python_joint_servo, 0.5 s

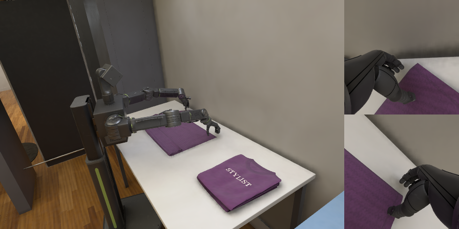R joints 91 7 -116 52 -96 41 -140, 692 -23 33, -3 -1 -100, 97 26 -4, 56, tips 13 5 104, 18 73 105, 3 74 105, -11 74 102, -22 73 92. L joints 84 42 -100 42 64 -61 70, 663 496 37, -2 -3 -100, -53 -85 3, 56, tips 12 -5 105, 18 -73 106, 3 -74 105, -11 -74 102, -24 -76 91. Torso joints 653. Base. Camera 192 -1273 804, 17 90 -41, 96 -23 -12
right.servo_j([1.587, 0.123, -2.029, 0.904, -1.674, 0.709, -2.437])
right.gripper.move(0.056)
right.move_thumb(0.013, 0.005, 0.104)
right.move_index(0.018, 0.073, 0.105)
right.move_middle(0.003, 0.074, 0.105)
right.move_ring(-0.011, 0.074, 0.102)
right.move_little(-0.022, 0.073, 0.092)
left.servo_j([1.462, 0.730, -1.744, 0.730, 1.110, -1.063, 1.227])
left.gripper.move(0.056)
left.move_thumb(0.012, -0.005, 0.105)
left.move_index(0.018, -0.073, 0.106)
left.move_middle(0.003, -0.074, 0.105)
left.move_ring(-0.011, -0.074, 0.102)
left.move_little(-0.024, -0.076, 0.091)
torso.move(0.653)
base.move(0.000, 0.000, 0.000)

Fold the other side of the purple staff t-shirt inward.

right.servo_j([1.552, 0.104, -2.030, 0.859, -1.675, 0.689, -2.454])
right.move_ring(-0.010, 0.074, 0.102)
right.move_little(-0.023, 0.075, 0.092)
left.servo_j([1.410, 0.583, -1.717, 0.433, 1.146, -1.046, 1.198])
left.move_ring(-0.010, -0.074, 0.102)
left.move_little(-0.023, -0.075, 0.092)
